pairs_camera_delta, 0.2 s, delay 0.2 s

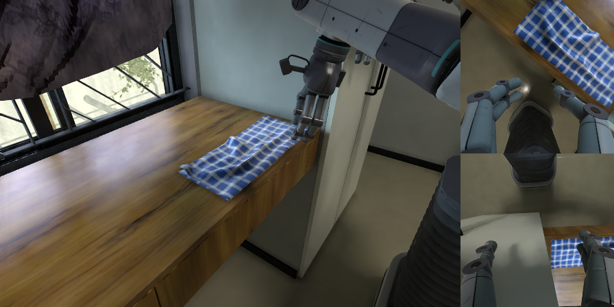R 391 -279 739, 3 85 53, -62 43 -66, 126, tips 0 -75 146, 12 74 147, -12 74 147. L 148 -59 571, -21 79 58, 6 -58 81, 50, tips 0 34 146, 12 -33 146, -12 -33 146. Camera 1250, -2 -85 -53

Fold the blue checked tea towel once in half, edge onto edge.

done
